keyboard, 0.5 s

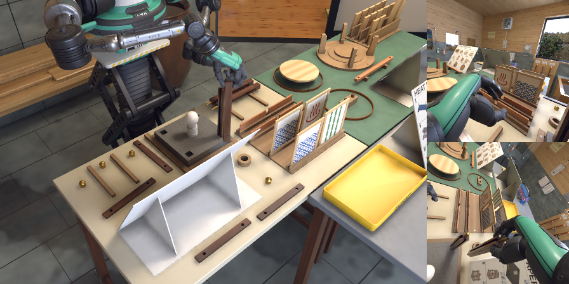R 46 671 1003, -2 100 -3, 99 3 14, 17, tips 16 35 124, 23 67 124, 3 67 123, -10 40 67, -21 39 59. L 74 826 1244, 37 57 -73, -91 38 -17, 27, tips 15 -25 124, 24 -68 125, 6 -68 125, -10 -40 66, -22 -39 59. Base. Camera 980, 0 67 74, 100 -1 0

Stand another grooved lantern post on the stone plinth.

R> a96 f13 s28 i1 q24 l1 x15 L> a3 f49 w33 i28 e22 j2 x1
